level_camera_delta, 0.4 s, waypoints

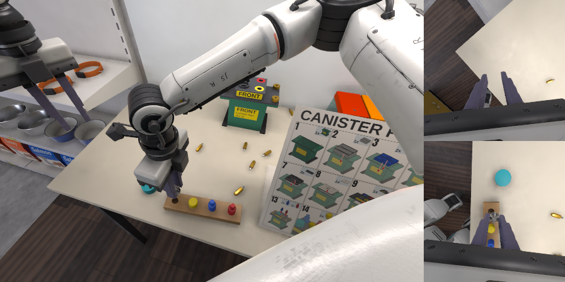R -96 434 218, -1 100 0, 33 0 95, 23. L -332 296 329, 0 100 0, 72 0 69, 34. Base. Head -23 49. Camera 511, 0 75 66, 100 0 0

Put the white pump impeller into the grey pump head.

R564427607500490500497 L500500500 B500500500
